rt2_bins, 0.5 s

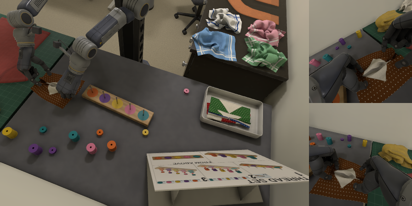R 565 -116 45, 3 47 -88, 100 -8 0, 30, tips 15 16 125, 15 78 126, 6 44 74, -10 40 66, -21 39 60. L 577 -10 15, -1 -28 -96, -100 8 -1, 21, tips 15 -13 124, 16 -56 126, 6 -43 74, -10 -40 66, -21 -39 60. Base. Camera 890 443 740, -49 -9 -87, -33 94 9

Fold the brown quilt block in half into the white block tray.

0 128 128 128 128 128 128 176 128 128 128 128 128 128 128 128 128 128 128 128 128 128 128 128 128 128 128 128 128 255 130 106 124 131 148 119 128 128 126 128 128 126 128 128 125 128 128 128
